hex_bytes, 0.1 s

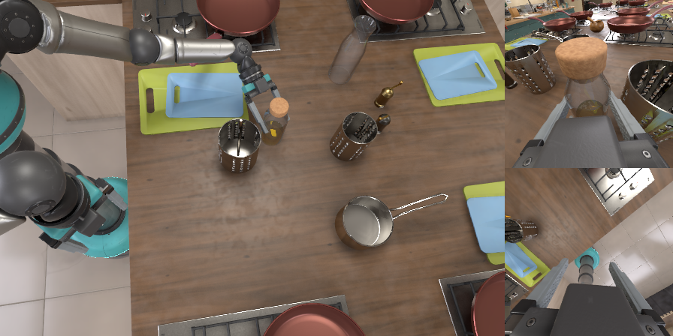R -211 596 115, 0 100 0, -59 0 -80, 80. L 133 916 489, 49 48 -73, -83 0 -55, 68. Camera 1014, 7 93 35, 100 -7 0

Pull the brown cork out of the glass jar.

80080080080080080000084B7FE7DB800800800474
